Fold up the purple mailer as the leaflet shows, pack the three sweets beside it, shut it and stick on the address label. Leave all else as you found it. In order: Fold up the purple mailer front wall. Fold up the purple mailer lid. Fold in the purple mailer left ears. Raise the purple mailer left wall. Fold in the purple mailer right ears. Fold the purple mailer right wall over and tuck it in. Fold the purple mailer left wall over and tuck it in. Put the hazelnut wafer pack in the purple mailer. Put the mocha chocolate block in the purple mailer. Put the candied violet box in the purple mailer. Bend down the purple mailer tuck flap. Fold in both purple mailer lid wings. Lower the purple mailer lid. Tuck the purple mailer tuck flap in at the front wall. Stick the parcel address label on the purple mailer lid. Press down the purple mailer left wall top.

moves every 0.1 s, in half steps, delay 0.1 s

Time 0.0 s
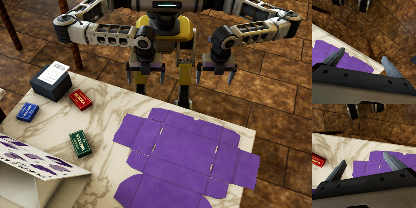C553 R495715440500600500600500499110e426669460 L560714440500600500600500500110e623671473

hold
R500496500 L500496500
R500484500e500484500 L500484500e500484500
R500468500e500468500 L500468500e500466500
R500456500e500458500 L500456500e500458500
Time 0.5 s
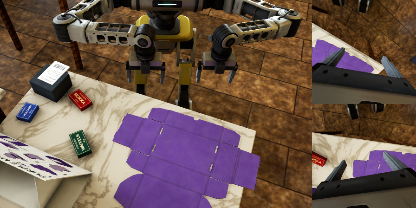C553 R495712440500600500600500499110e426668460 L560712440500600500600500500110e623669473

R500450500e500456500 L500450500e498456499
R500452500e500456500 L500452500e498456499
R500456500e500456500 L500456500e500458500
R500458500e500458500 L500458500e500458500
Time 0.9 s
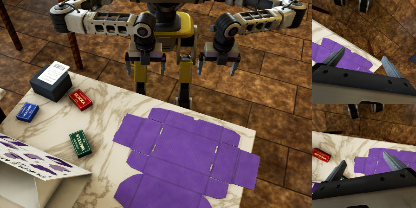C553 R495703440500600500600500499110e427658460 L560702440500600500600500499110e623659473

R500460500e500458500 L500460500e500458500
R500460500e500458500 L500460500e500458500
R500460500e500458500 L500460500e500460500
R500468500e500464500 L500468500e500464500
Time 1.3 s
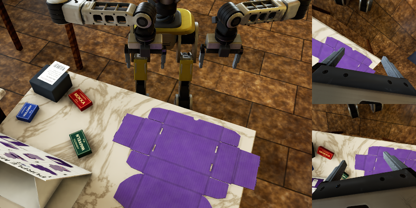C553 R495692440500600500600500499110e427648460 L560692440500600500600500500110e623650473

R500484500e498476499 L500484500e502476501
hold
hold
hold
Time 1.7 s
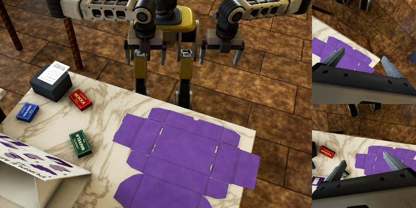C553 R495689440500600500600500499110e426643460 L560689440500600500600500500110e623645473

hold
hold
R500498500 B504500506
B512500520
B523501538
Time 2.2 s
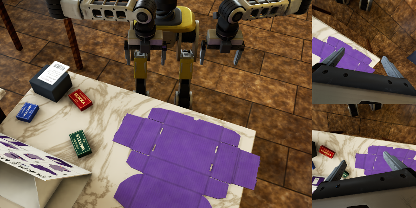C553 R495689440500600500600500499110e427643459 L560689440500600500600500500110e623645473

R504502497 L504502497 B532502552
B536502558
B533501554
B526501543
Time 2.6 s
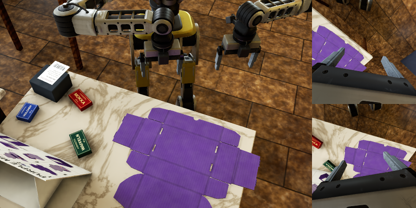C553 R511689425500600500599500514110e440643435 L575689435500600500599500514110e633645477

B516501527
hold
R497498501 L497498501
hold
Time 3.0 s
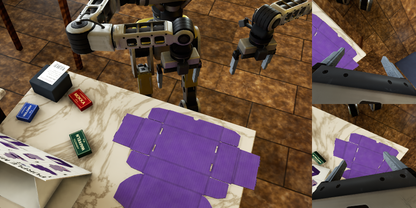C553 R522689417500600500597500523110e450643420 L585689433500600500597500523110e638645480

hold
hold
hold
hold
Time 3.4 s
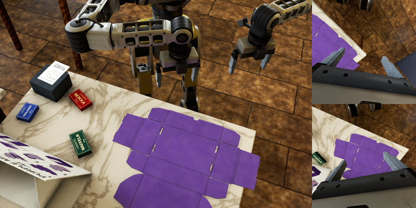C553 R521689417500600500597500523110e450643421 L584689433500600500597500523110e638645480

R478512486511526492461 L491526466492484494500
R456524472523552483460 L482554432485470490500
R445530464527562478460 L475564419484466487500
R445528462526560480460 L475562419484468487500
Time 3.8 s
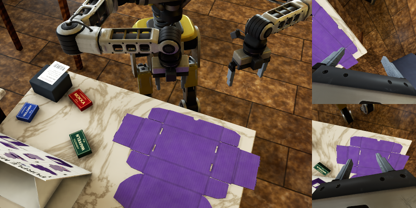C553 R515693413510599510600491497057e442647423 L581696423506600494593497537110e635647475

R441530457525560482500 L478562423483472489500
R435534452526560480500 L478562423485474490500
R428538448526560480500 L476562422487474491500
R424538444526560480500 L477562420486476492500
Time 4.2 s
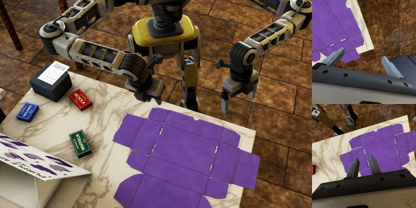C553 R502700403532593520585482450030e426654431 L576710406517598486582494557110e624652462

R425536445525562479500 L479562421484476492500
R429536446524562481500 L478562423485474490500
R437532448525560482500 L478562423485472490500
R444528452526560480500e479510523 L479562423483470489500
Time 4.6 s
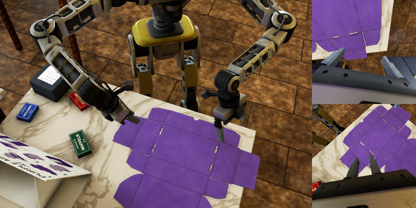C553 R485708391554582517549485414030e415660440 L572723389527594480569495572110e608658452

R452524459524556481500e480504521 L480556431483470489500
R456520463520550483500e484506517 L483548439485472490500
R470512475515534490500e491508513 L489534456489480492500
R486506488507518495500 L494518477493490496500
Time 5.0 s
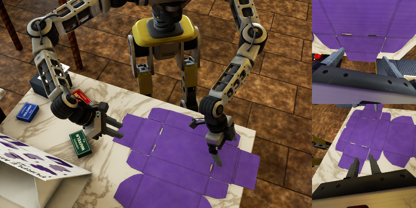C553 R475713382570572506510498401030e411662445 L568735375539589478552499585110e586667446

R496502495 L498506490496496498500
R498502499500502500500
L500500500
hold
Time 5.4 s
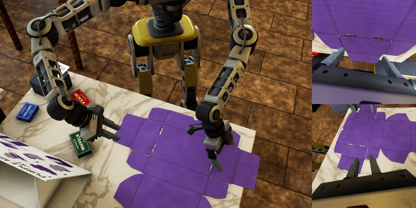C553 R474713381571570504505500400030e410662446 L567736373541588477549500587110e578668446

hold
L501518498
L500540496
L500544496
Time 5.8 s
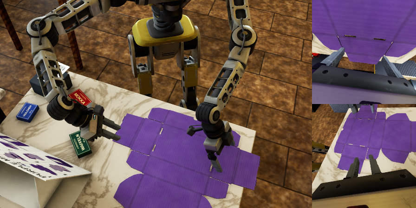C553 R474713381571571503505500400030e410662446 L567739372541588477549500587110e578669446

L501530498
L502516513499490502500
L508508532501476503500
L511510544503468504500
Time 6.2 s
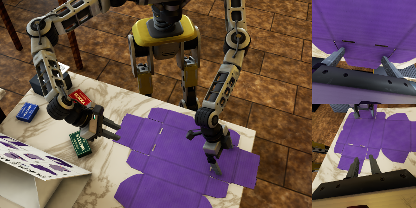C553 R474713381571571503505500400030e410662446 L568743373542588477547500588109e574673447

L509510548502464505500
L506510548502464505500
L502510547502464505500
L498510546501464507500
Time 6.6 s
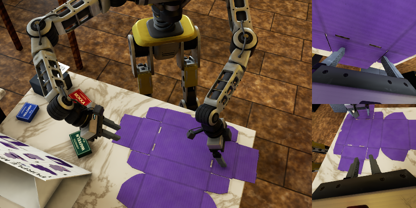C553 R474713381571571503505500400030e410662446 L570744383544589490521500598110e579672447

L495510547501464507500
L493510548501462507500
L489510546500462504500
L485510546500464504500
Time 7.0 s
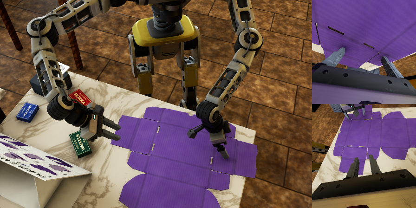C553 R474713381571571504505500400030e410662446 L569744391542591501498500600109e584673448

L481510544499464506500
L479510543499464506500
L475510543498464504500
L474510541498464504500
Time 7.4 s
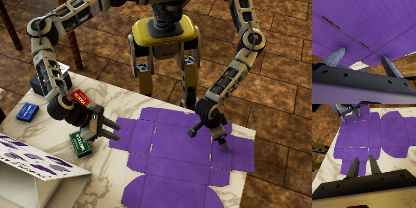C553 R474713381571571504505500400030e410662446 L566744400537592512469500595109e587674449

L471510537497468505500
L479510527498476504500
L487510516499486502500
L493510510
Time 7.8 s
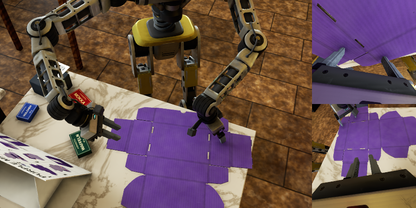C553 R474713381571571503505500400030e410662446 L562744406532593518452500588110e589676450

hold
hold
R529518504502504501500 L495496504
R557534508501508503496 L492482507499500502500
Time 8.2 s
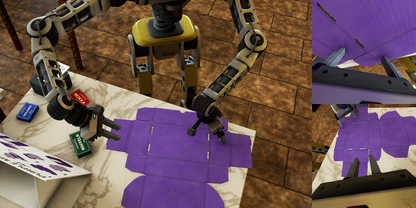C553 R474713381571571503505500400030e410662446 L561744406532593518450500587110e589676450

R567540511500510504500 L479464514497508505497
R565540510499510502496 L463458523496520512492
R565540510499510502500 L452474527492534519500
R565540510501510503500 L450494526491544525494
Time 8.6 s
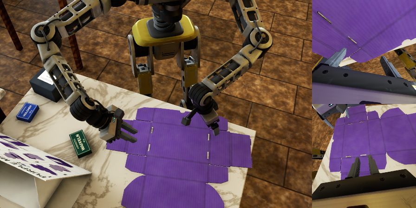C553 R489723383569572498498500400024e413665444 L555737410528595512460500592102e592674450

R567540511501510503500 L452502527492550528500
R564540511499510502496 L453502525490550527494
R561538510499510502500 L451502524490546527500
R554534508501508503500 L457502522492542523500
